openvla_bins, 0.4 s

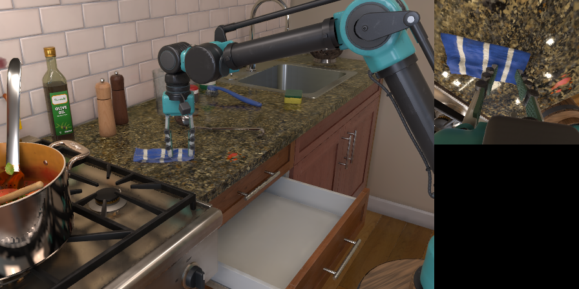R -102 13 1191, 0 92 39, 100 -3 6, 42. Camera 1414, 0 -92 -39

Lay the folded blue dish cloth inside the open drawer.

128 130 129 128 128 128 93
